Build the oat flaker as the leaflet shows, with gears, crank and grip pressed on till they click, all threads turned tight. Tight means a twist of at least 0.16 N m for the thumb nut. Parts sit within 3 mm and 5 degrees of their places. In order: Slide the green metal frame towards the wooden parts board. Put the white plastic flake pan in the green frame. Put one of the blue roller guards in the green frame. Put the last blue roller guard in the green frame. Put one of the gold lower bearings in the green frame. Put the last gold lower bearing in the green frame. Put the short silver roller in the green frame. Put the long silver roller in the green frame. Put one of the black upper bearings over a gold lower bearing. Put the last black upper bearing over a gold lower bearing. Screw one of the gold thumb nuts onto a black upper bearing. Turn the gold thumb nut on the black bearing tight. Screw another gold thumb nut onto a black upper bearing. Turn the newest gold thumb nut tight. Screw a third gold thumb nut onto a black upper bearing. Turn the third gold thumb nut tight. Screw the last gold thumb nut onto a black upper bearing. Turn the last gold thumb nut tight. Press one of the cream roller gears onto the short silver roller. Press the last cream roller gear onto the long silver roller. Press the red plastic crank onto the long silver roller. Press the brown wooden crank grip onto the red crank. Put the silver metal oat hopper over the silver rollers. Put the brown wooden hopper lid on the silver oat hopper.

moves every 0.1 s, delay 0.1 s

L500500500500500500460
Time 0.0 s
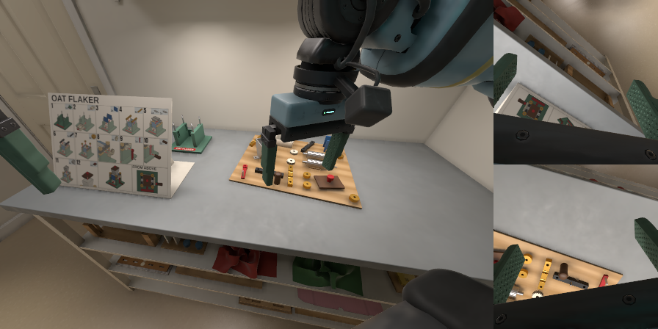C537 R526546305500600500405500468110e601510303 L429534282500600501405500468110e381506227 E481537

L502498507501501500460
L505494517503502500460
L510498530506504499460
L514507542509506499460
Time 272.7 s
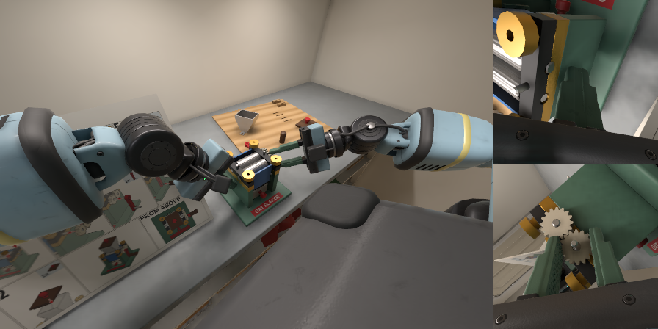C544 R519572330406533500530586459028e637543292 L494579317545582535434557450000e416526242 E458544

hold
hold
R501500501500500500510
R501500501500500500508
hold
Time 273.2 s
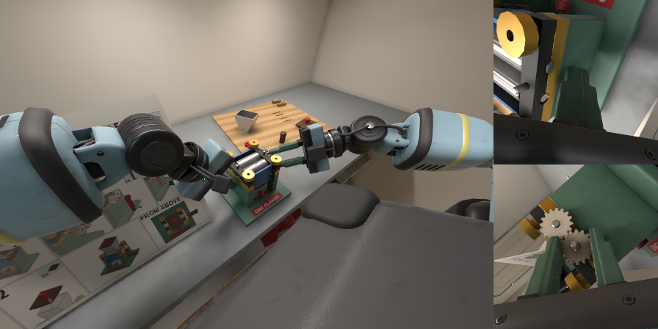C544 R519572330406533500530586459028e637543292 L494579317545582535434557450000e416526242 E458544

R500500500
R502500502
R505501505
R507501506
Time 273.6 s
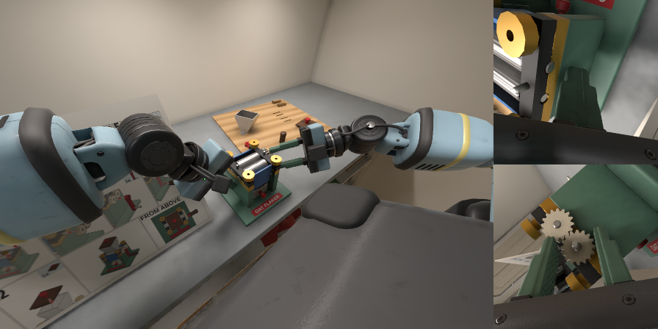C544 R520572331406533500530586459036e637543292 L494579317545582535434557450000e416526242 E458544

R505500505
R503500503
hold
hold
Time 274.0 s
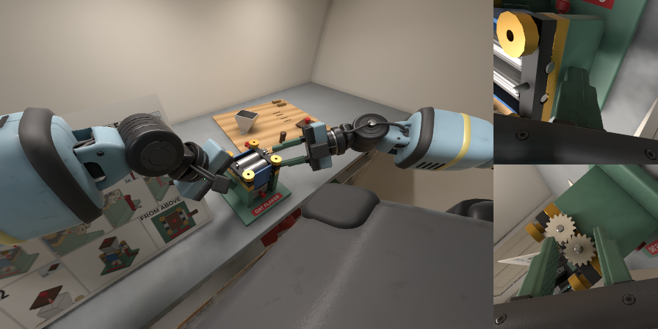C544 R522572333406533500530586459036e638543291 L494579317545582535434557450000e416526242 E458544

R501501501500500500476
hold
hold
R500500500
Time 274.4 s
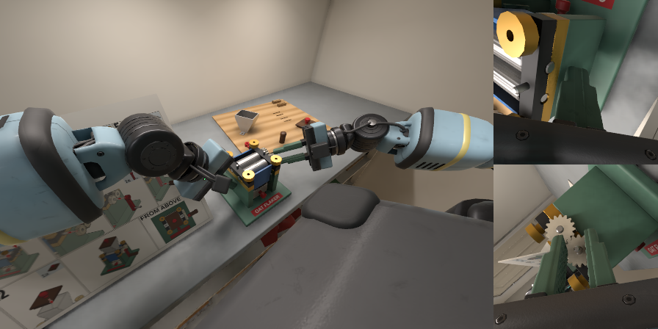C544 R522572333406533500530586459013e638543291 L494579317545582535434557450000e416526242 E458544

hold
R497500498
R494500496e499502503
R492500495
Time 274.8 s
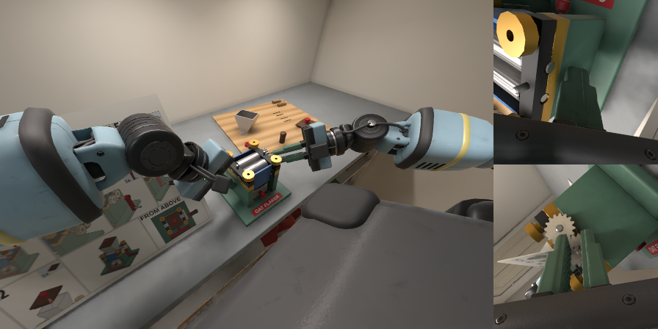C544 R521572332406533500530586459012e638543291 L494579317545582535434557450000e416526242 E458544

R491500493
R488500491
R486500489
R486500489
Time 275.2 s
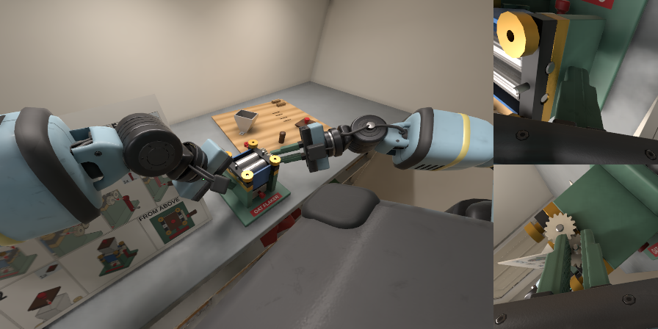C544 R519572332406533503529586459012e637543292 L494579316544583535434556450000e415526242 E458544

R487501489
R491501491
R495501494499497501500
R499501498
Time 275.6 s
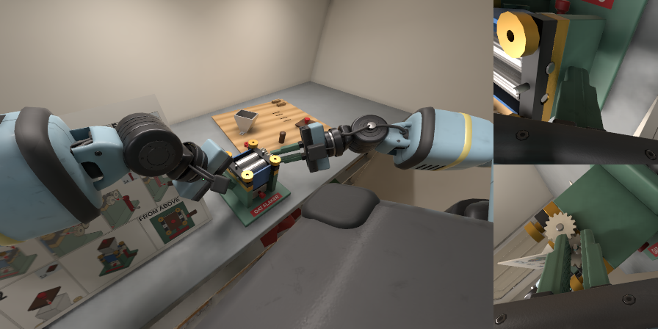C544 R520572331406534503530586459012e637542292 L494579316544583535434556450000e415526242 E458544

R503501502
R504500503
R504500503500500500524
hold
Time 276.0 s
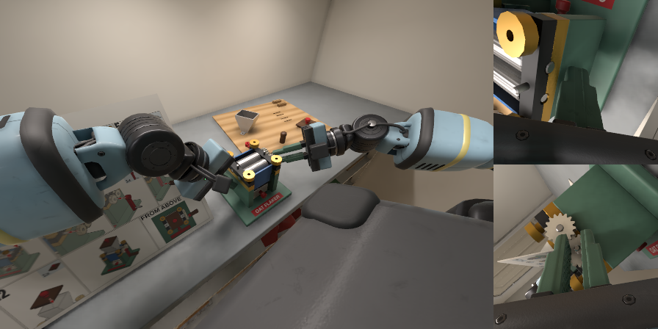C544 R521572332406533501530586459015e638544291 L495579317545582535434557450000e416526243 E458544

hold
R501500501
hold
hold
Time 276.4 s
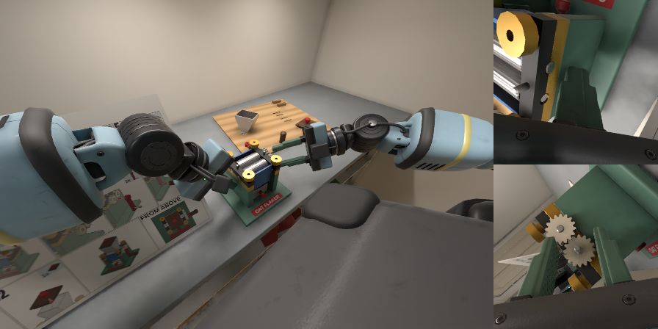C544 R522572333406533501530586459036e638544291 L494579317545582535434557450000e416526242 E458544

hold
R495500495
R491500491
R493500493
hold
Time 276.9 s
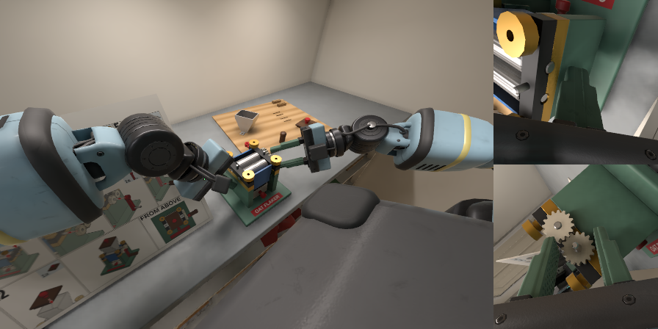C544 R520572331406533501530586459036e638543292 L494579317545582535434557450000e416526242 E458544

hold
R500501501499499500464
hold
R501500501500500500500
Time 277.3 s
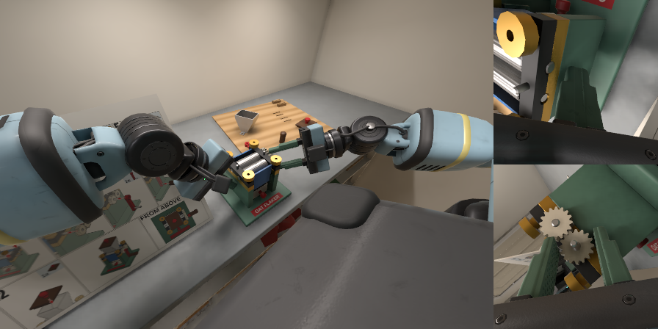C544 R519572330406533500530586459031e637543292 L494579317545582535434557450000e416526242 E458544

R501500500
hold
R502500501
R503500502
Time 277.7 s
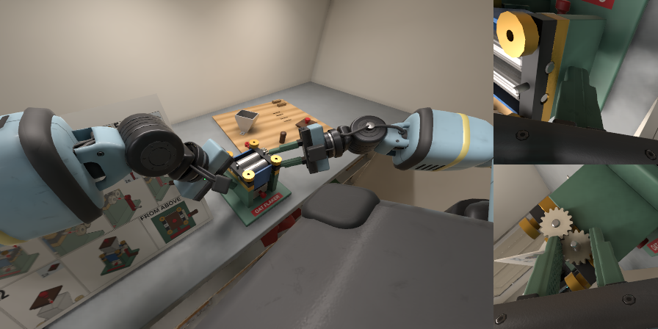C544 R519572330406533500530586459028e637543292 L494579317545582535434557450000e416526242 E458544

R504500503
hold
hold
R503500503500501500510
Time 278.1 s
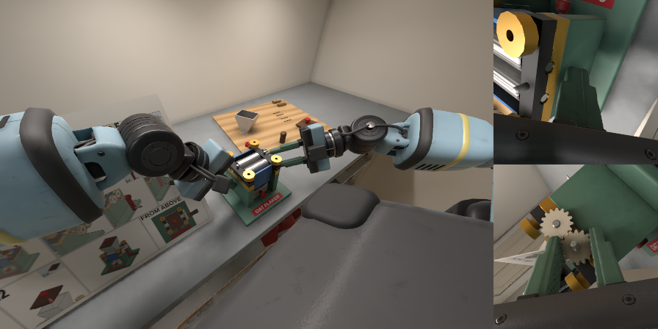C544 R520572330406533500530586459028e638543292 L495579317545582535434557450000e416526243 E458544

R503500503500500500508
hold
hold
hold
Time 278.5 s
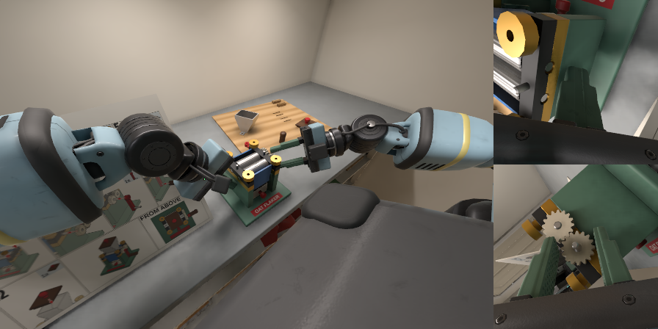C544 R520572331406533500530586459036e638543292 L494579317545582535434557450000e416526242 E458544

hold
R508500506e502506495
R516498512500500499500
R515487511502498496500
R509473506504495491500
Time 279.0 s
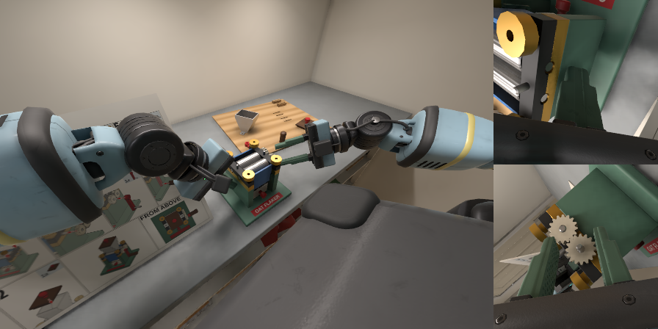C544 R524570334406534500531586459036e638544290 L494579317545582535434557450000e416526242 E458544

R504461502506491485500e493491517
R502455501508487480500e486495532
R497459509509485478500
R490470517508484477500
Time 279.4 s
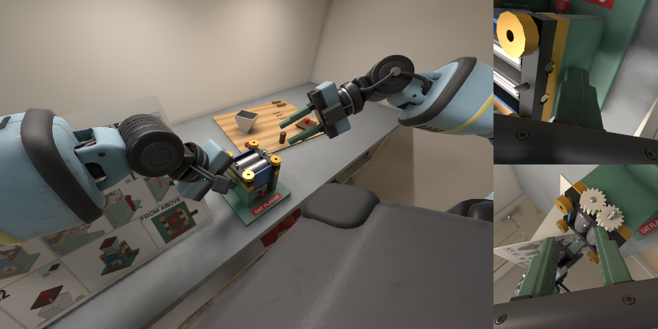C544 R526554335418557491557578476036e635541297 L494579317545582535434557450000e416526243 E458544

R484490525507482477500
R480510530506481478500
R479523531505480478500
R481527530504479478500e438501543
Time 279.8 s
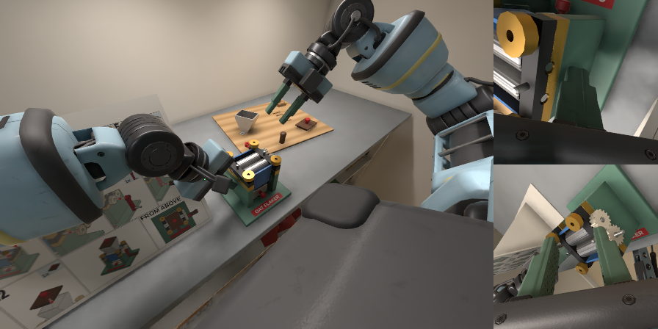C544 R519551347447582480584555503036e614540324 L494579317545582535434557450000e416526243 E458544

R482528529502478478500e437498534
R482528530501477478500e434496528
R480529531500477479500e433492521
R479529533499477480500e431486514
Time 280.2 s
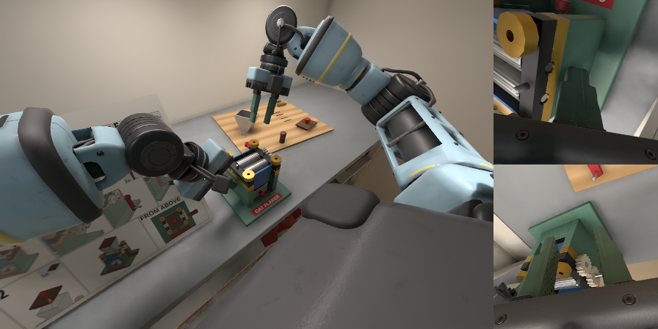C544 R511562360484594471591526533036e587539340 L494579317545582535434557450000e416526242 E458544

R481527532498480482500e432483508
R483526528498483485500
R488523522498487488500e446489497 Le501501500
R493522514499490491500e463492495
